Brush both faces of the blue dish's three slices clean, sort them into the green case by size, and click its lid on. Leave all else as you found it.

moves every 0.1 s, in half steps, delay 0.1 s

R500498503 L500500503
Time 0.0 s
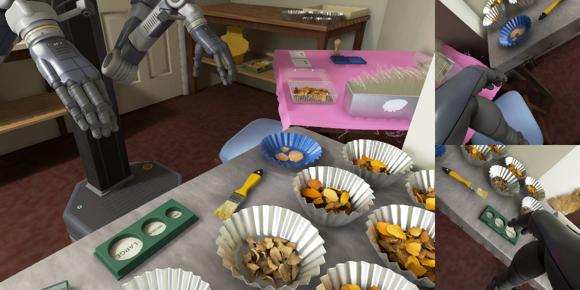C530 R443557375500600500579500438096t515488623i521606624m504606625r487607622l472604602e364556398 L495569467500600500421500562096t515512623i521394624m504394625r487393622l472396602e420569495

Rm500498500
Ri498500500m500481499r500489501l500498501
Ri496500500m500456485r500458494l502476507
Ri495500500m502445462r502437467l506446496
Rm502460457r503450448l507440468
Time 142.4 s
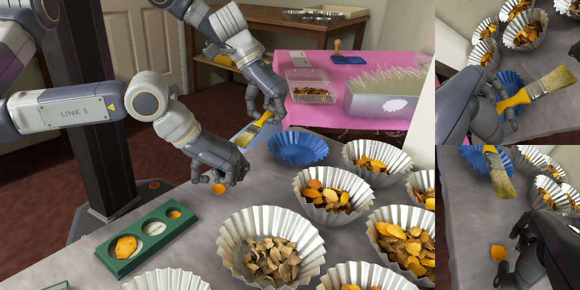C530 R500594374500600503600500503024t516520606i517574607m506544574r490540566l479539559e398552354 L527577408500600500419500559004t518467607i518442608m506455562r490457556l478458551e522557494

R498498504e502492496
hold
hold
hold
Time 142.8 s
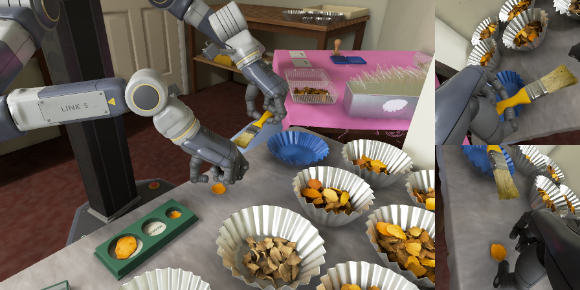C530 R500594374500600500600499503024t516520606i517574607m506544574r490540566l479539559e398551354 L527577408500600500419500559004t518467607i518442608m506455562r490457556l478458551e521557494

R498502501498494501500t500501500i500499500
R500504503498488501500
R500506503500480500500
R500508503500474500500
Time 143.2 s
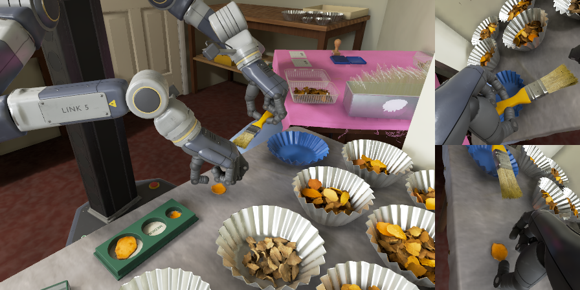C530 R500595374500600500599500513023t516521606i517573607m506544574r490540566l479539559e399550353 L527577408500600500419500559004t518467607i518442608m506455562r490457556l478458551e521557494

R501512502500472500500
R501514504500476500500
R500518503500486500500
R500522503
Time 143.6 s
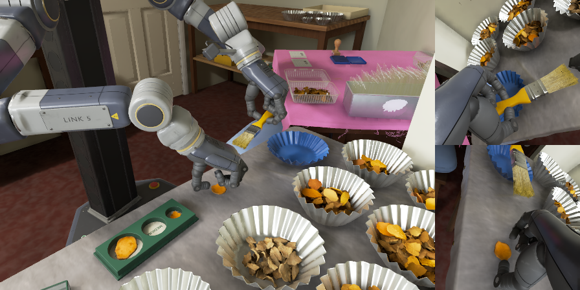C530 R501599374500600500596500529022t516521606i517573607m506544574r490540566l479539559e400550353 L527577408500600500419500559004t518467607i518442608m506455562r490457556l478458551e521557494

R498516501
hold
R498502501500500500500
Rt501504500i500497501
Ri500496501
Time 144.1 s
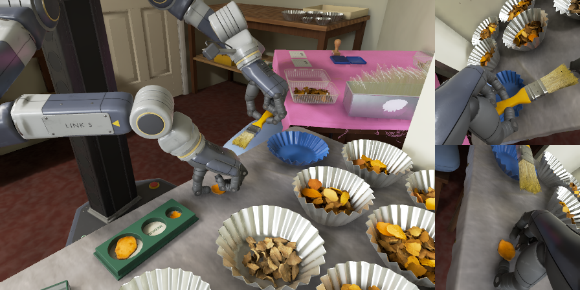C530 R501600374500600500596500529022t516521606i517573607m506544574r490540566l479539559e400551354 L527577408500600500419500559004t518467607i518442608m506455562r490457556l478458551e521557494

Ri500496501
Rt500503500i500496500
Ri500496500
Rt500502500i500496500
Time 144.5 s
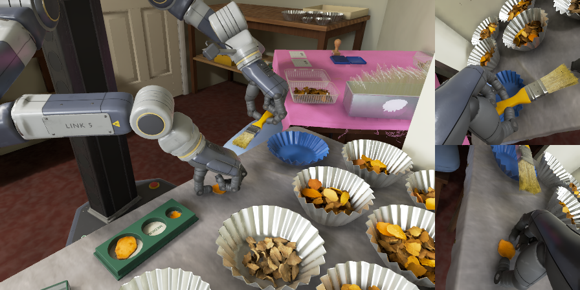C530 R501600374500600500596500529015t517525606i517568607m506544574r490540566l479539559e400551354 L527577408500600500419500559004t518467607i518442608m506455562r490457556l478458551e521557494

Rt500498500i500500501
Rt500500499i500498500m500500499r500500499
Rt500502499i500497499m500500497r500500497l500500498
Rt500503499l501500497
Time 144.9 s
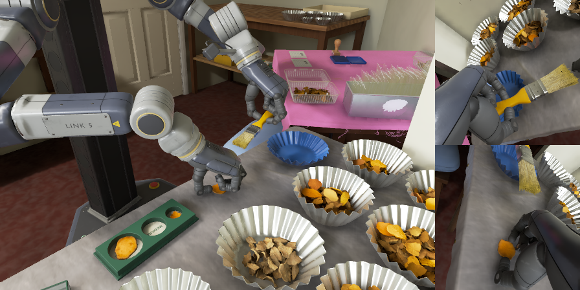C530 R501601374500600500596500529015t517525606i517567607m506544573r490540565l479539559e400551354 L527577408500600500419500559004t518467607i518442608m506455562r490457556l478458551e521557494

Rt500503500i500496500m500500497r500500497
Rm500500497r500500497l501501497
Rm500500497r500500497
Rt500503499m500500497r500500497l500500498
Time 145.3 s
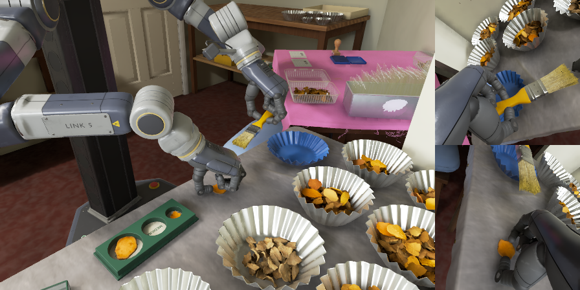C530 R501600374500600500596500529014t517526606i517566607m506544569r490540561l479540555e400551354 L527577408500600500419500559004t518467607i518442608m506455562r490457556l478458551e521557494

Ri501496499m500500497r500501497l500501498
hold
R498500501m500501498
hold
R498498501r500501499l500501499
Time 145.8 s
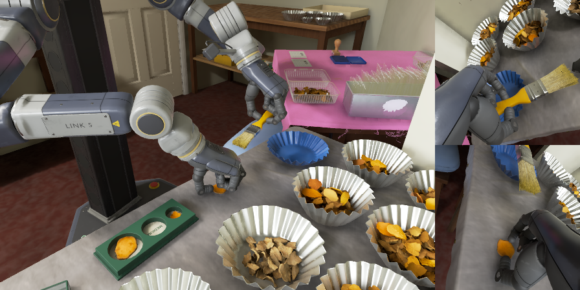C530 R501600374500600500596500529013t517527606i518566608m506544565r490541558l479541553e400551354 L527577408500600500419500559004t518467607i518442608m506455562r490457556l478458551e521557494

R497494502
R498492501
R498488501t500503499i500495498m500500499r499501499
R498486501
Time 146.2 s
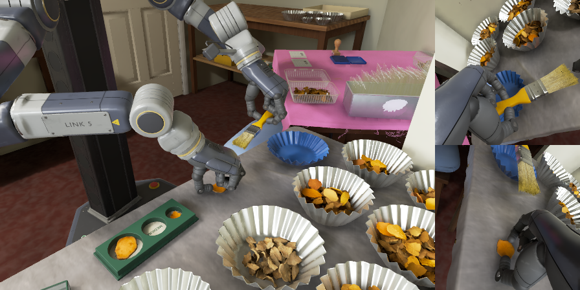C530 R501599374500600500596500529013t517527606i518567608m506545565r490542558l479542552e400551353 L527577408500600500419500559004t518467607i518442608m506455562r490457556l478458551e521557494

R498484501e502488493
R501486502506502501500
R504486499511504502500
R508482497518508501500
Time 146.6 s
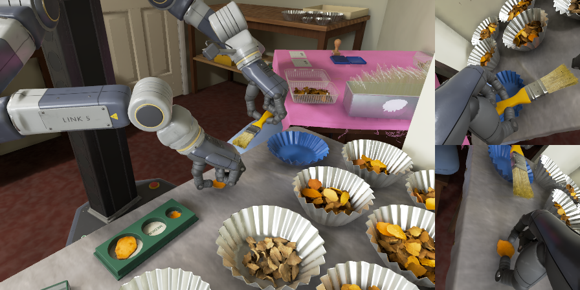C530 R501596374500600503596499528013t517527606i517566608m506545564r490542557l478542552e400549353 L527577408500600500419500559004t518467607i518442608m506455562r490457556l478458551e522557494

R510476497526512501500
R510474497530514503500
R510474497532514503500
R510472497532514503500
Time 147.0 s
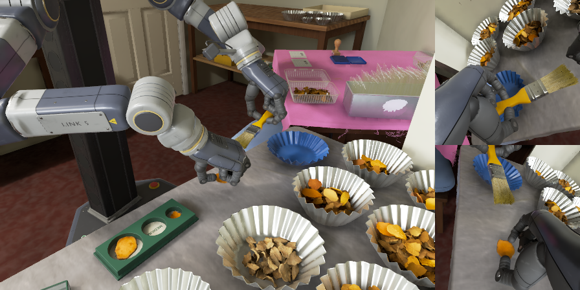C530 R503591374499597526598496518013t517527606i517566608m506545564r490542557l478542552e402550353 L527577408500600500419500559004t518467607i518442608m506455562r490457556l478458551e522557494

R510472497532514503500
R510474497532514503500
R510474497532514503500e508504501
R510474497531514502500e508502501
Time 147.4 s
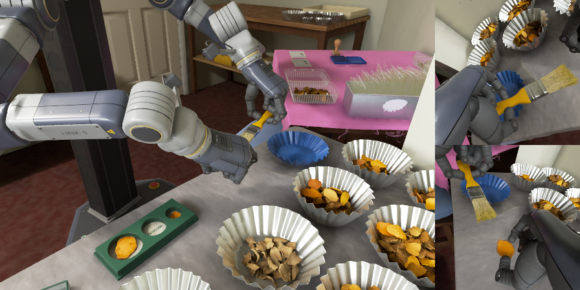C530 R506585374500589547600496507013t517527606i517566608m506545564r490542557l478542552e403552354 L527577408500600500419500559004t518467607i518442608m506455562r490457556l478458551e522558494

R512474496531514502500
R510474497533516501500
R509474498533514501500 L500500503498500501500
R509474498533514498500 L500498500495502504500
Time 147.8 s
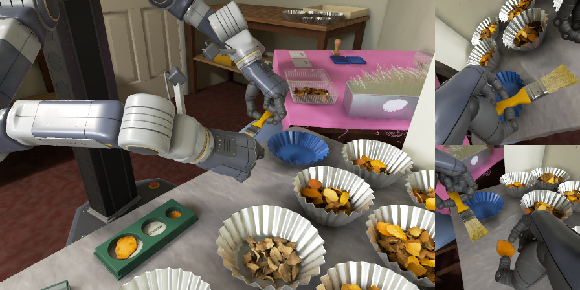C530 R508579374506574567600497495013t517527606i517566608m506545564r490542557l478542552e404554355 L527577408500600500419500559004t518467607i518442608m506455562r490457556l478458551e521558495

R510476500532514496500 L502498496490504507500
R509476498532514496500 L507500492485506513500
R509474498532514493500 L512500489479508518500
R510476500531514492500e496522515 L512500486475508521500
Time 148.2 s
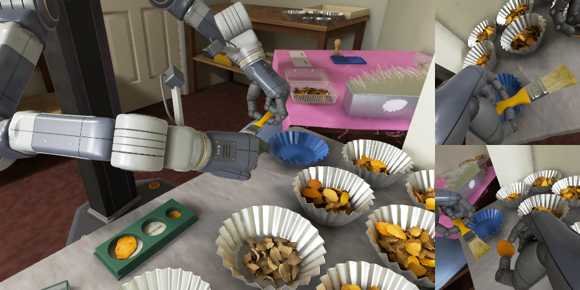C530 R511573374515555582599497484013t517527606i517566608m506545564r490542557l478542552e404559359 L528578406492599492421499562004t518467607i518442608m506455562r490457556l478458551e520561499

R508476501531514492500e495522516 L512500486474510522500
R508476501531514492500e497526522 L512500486472510523500
R508476501532516489500e496528525 L511500484472508523500
R508476501532516489500e497528527 L511500484473510525500
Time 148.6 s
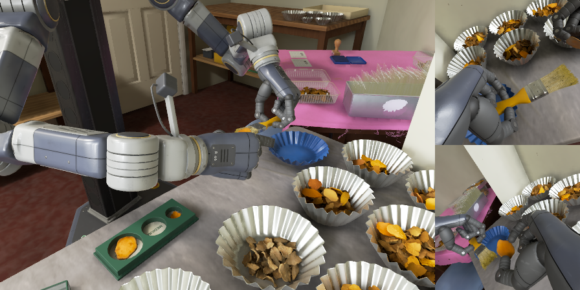C530 R514567374527533590596496472013t517527606i517566608m506545564r490542557l478542552e403565363 L530578402474593474426499568004t518467607i518442608m506455562r490457556l478458551e515566504

R507476500530514490500 L511502484473510525500
R508478501530514490500 L511502484475510523500t500492496i502508495
R510478503532514489500 L513502483476510525500t500493497
R508476504530514490500 L512502486476508525500e494506499
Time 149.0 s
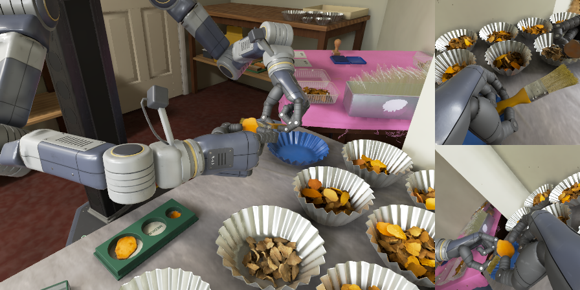C530 R516561374539508592592497461013t517527606i517566608m506545564r490542557l478542552e402571370 L532578397455580460432499573003t518467607i519442608m506455562r490457556l478458551e512569505

R508478504527512493500 L509502486478508521500i501507496
R506484501521510495500 L507500490483506517500
R504490502514506495500 L504500492488504511500
hold
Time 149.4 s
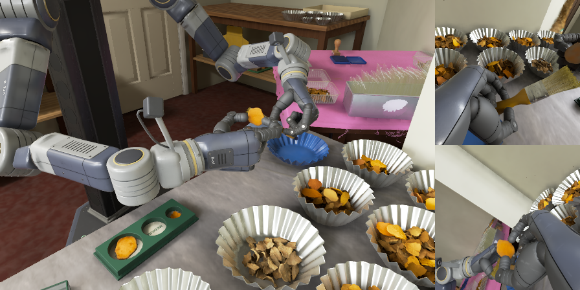C530 R518557374547490588588500453013t517527606i517566608m506545564r490542557l478542552e402575376 L534578394442566452436500577004t517467607i519442608m506455562r490457556l478458551e511570504

R500498503502502499500 L498500501498500501500
hold
L500498503
L500496500
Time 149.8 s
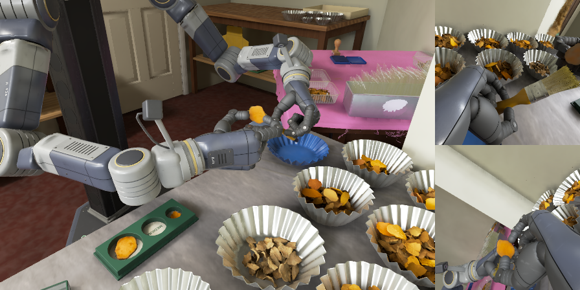C530 R519556374548488587588500452013t517527606i517566608m506545564r490542557l478542552e402576376 L534578394441564451437500577004t517467607i519442608m506455562r490457556l478458551e511570504

L498490497
R498498501 L493484490
L493474483
L491470477
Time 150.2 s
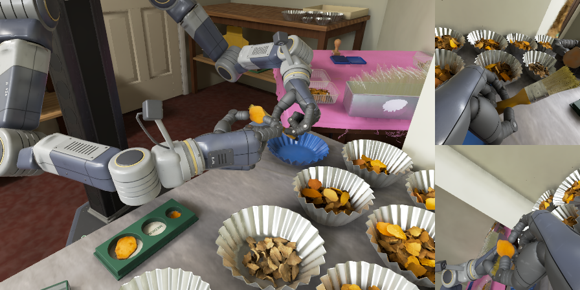C530 R519556374548488587588500452013t517527606i517566608m506545564r490542557l478542552e402576376 L533575392441564451436500577004t517467607i519442608m506455562r490457556l478458551e513569502

L489482478
L487498482
L481514487
L478524491
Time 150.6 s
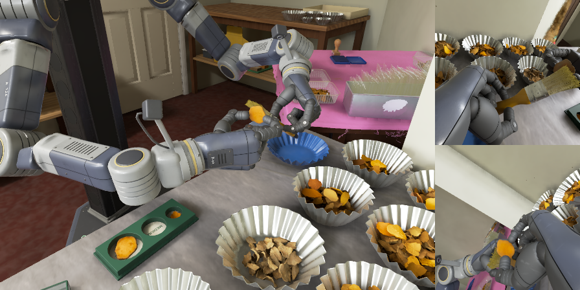C530 R519556374548488587588500452013t517527606i517566608m506545564r490542557l478542552e402576376 L531573387441564451437500577004t517467607i519442608m506455562r490457556l478458551e513568499

L488518494
L504506495
L515500494
L517498493
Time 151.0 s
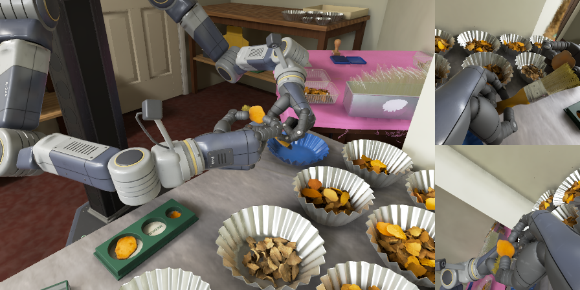C530 R519556374548488587588500452013t517527606i517566608m506545564r490542557l478542552e402576376 L530576385441564451437500577004t517467607i519442608m506455562r490457556l478458551e513568498

L502500499t502492496i501508496
L484500509t503493496i501507496
L476500515e493508515
L479498513t502493497
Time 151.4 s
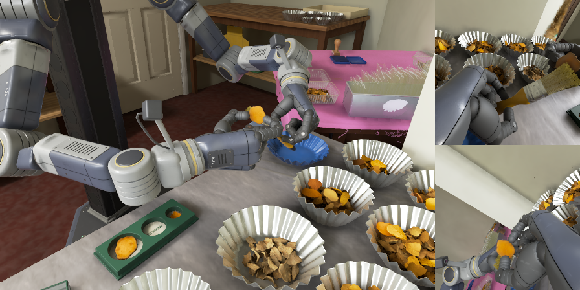C530 R519556374548488587588500452013t517527606i517566608m506545564r490542557l478542552e402576376 L530576386441564451436500577003t518467606i518442608m506455562r490457556l478458551e512569500

L497500502i501507497
L512500493
L520500490
L517500493t501492496i502508496
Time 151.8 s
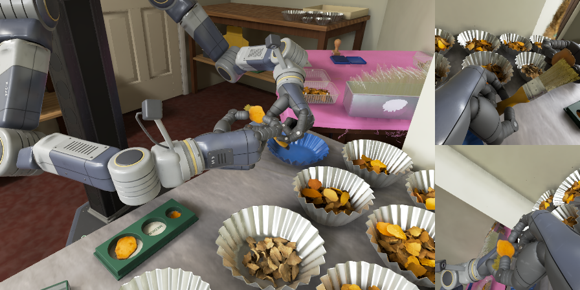C530 R519556374548488587588500452013t517527606i517566608m506545564r490542557l478542552e402576376 L530577385441564451436500577004t518467606i518442608m506455562r490457556l478458551e513568499

L502500499t501490495i502509495
Rt500502499i501494497 L486500508t501489495i502511494
L478500514t501493497i501507496
L479498513
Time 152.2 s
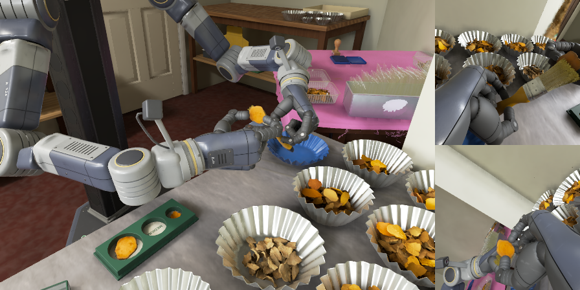C530 R519556374548488587588500452013t517527606i517566608m506545564r490542557l478542552e402576376 L530577386441564451436500577003t518467606i518442608m506455562r490457556l478458551e512569500

L495500504
L512500493
L520500490
L520500493t501492496i501508496
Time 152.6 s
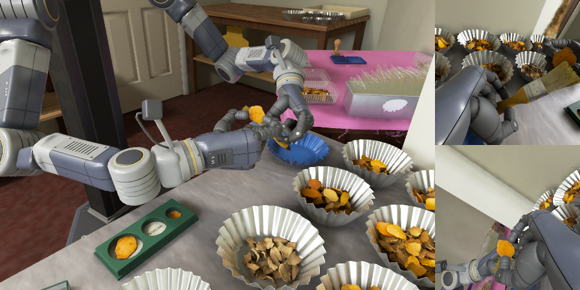C530 R519556374548488587588500452013t517527606i517566608m506545564r490542557l478542552e402576376 L530577385441564451437500577003t518467606i519442608m506455562r490457556l478458551e512569498

L512496503t501493497i501507497
L506496518
L505502531
L507510537i501507496
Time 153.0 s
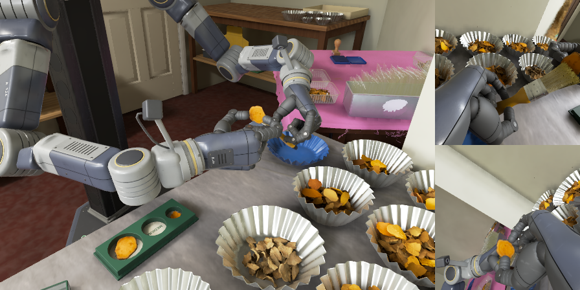C530 R519556374548488587588500452013t517527606i517566608m506545564r490542557l478542552e402576376 L533577387441564451436500577003t518467606i519441608m506455562r490457556l478458551e512569500

L508514531e495506521
L507514520
L503508510
hold
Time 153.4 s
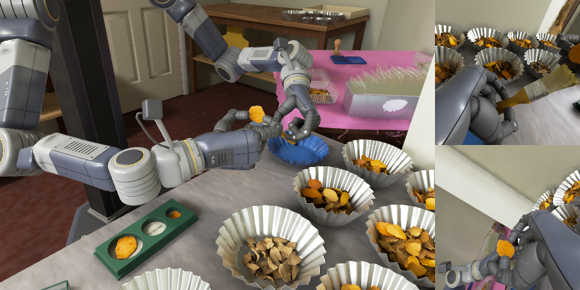C530 R519556374548488587588500452013t517527606i517566608m506545564r490542557l478542552e402576376 L534580393441564451436500577003t518467606i519442608m506455562r490457556l478458551e511570504

hold
hold
R493502498495498504500 L495500496505498496500
R486506495489498506500 L490502493508496491500
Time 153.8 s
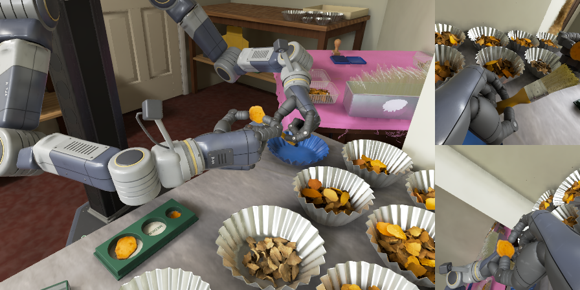C530 R518557374547489587588500453013t517527606i517566608m506545564r490542557l478542552e402575376 L534581392442565452436500577003t518467606i519442608m506455562r490457556l478458551e511570503

R479508488482500509500 L481504487515492484500
R471512484474498512500e475478473 L474506482520488480500
R467514482471498514500e472472469 L471506477522488476500t501492497i501508496
R466516481469498515500 L471508477524488475500t501493497i501507496
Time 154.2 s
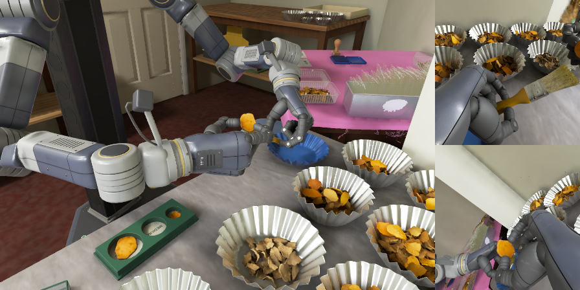C530 R513560370547509588588499453013t517527606i517566608m506545564r490542557l478542552e396571371 L530583389456579458430499572003t518467606i519442608m506455562r490457556l478458551e513568501

R466518481467498517500 L471508477525486477500
R466518481467498517500 L471508477525486477500
R466518481467498517500 L471508477525486477500
R464518482469498518500 L471508477528486477500
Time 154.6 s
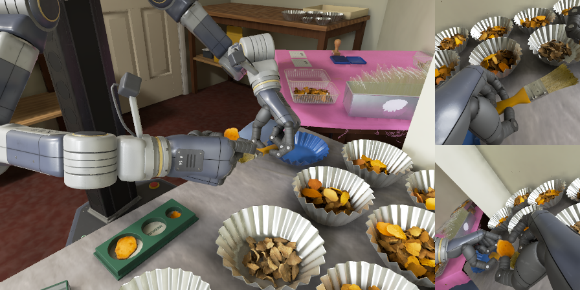C530 R505566365543536583589499454013t517527606i517566608m506545564r490542557l478542552e390566366 L524585384475592471423499564004t518467607i518442608m506455562r490457556l478458551e515564491

R465516483470498517500e475468476 L472508476528486477500
R467516482469498515500e475468476 L472510476527486480500
R467518482466498515500e477470482 L473510477526486481500
R467518485467496517500e479472485 L475508479526488481500
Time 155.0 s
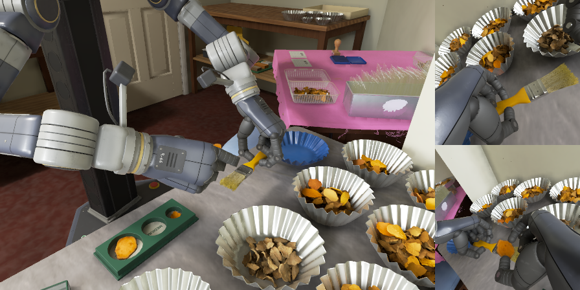C530 R497571360536559572590499456013t517527606i517566608m506545564r490542557l478542552e384560362 L519588379492599490416499555004t518467607i518442608m506455562r490457556l478458551e515557475

R468518487469496515500e479472485 L481506484519492486500
R469518485469498515500 L487504492513494491500
R468518484466498515500 L493500498
R468518487466498515500 L498498501
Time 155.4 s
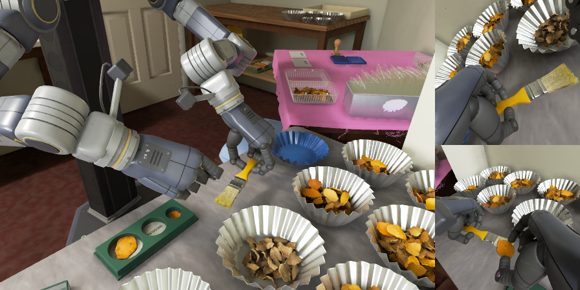C530 R490576356526579556591500458013t517527606i517566608m506545564r490542557l478542552e379554360 L516589376500600500414500551004t518467607i518442608m506455562r490457556l478458551e512552466

R467518485468498514500
R467520485469498515500
R468520484467498517500e480474493
R469520485466498515500e481474494
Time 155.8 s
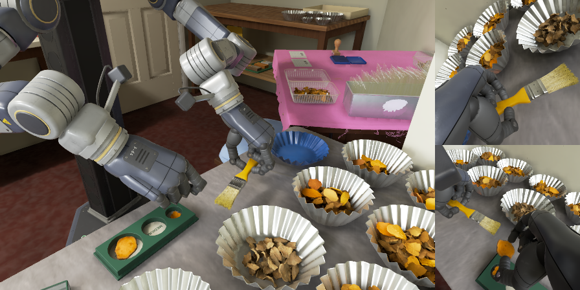C530 R482581351516592535591500459013t517527606i517566608m506545564r490542557l478542552e375549359 L516589376500600500414500551004t518467607i518442608m506455562r490457556l478458551e512552466

R468520487468498514500
R469522488468498514500
R471520487469498515500
R472518489472498513500
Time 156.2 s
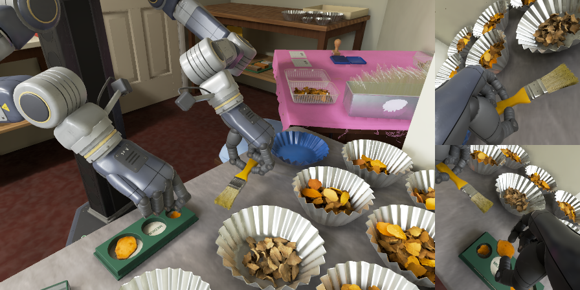C530 R475587347505599512592500460013t517527606i517566608m506545564r490542557l478542552e371546359 L516589376500600500414500551004t518467607i518442608m506455562r490457556l478458551e512552466

R478514491480498510500
R486508495485500506500
R493504498492500503500
R497500502
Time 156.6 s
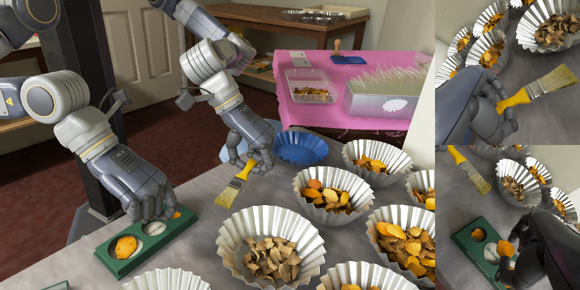C530 R471589344500600500592500461013t517527606i517566608m506545564r490542557l478542552e369545360 L516589376500600500414500551004t518467607i518442608m506455562r490457556l478458551e512552466

hold
hold
R500506503 L500512503500502500500
R501516504 L500526503500504500500
R501526504e502508503 L501538504e499510508
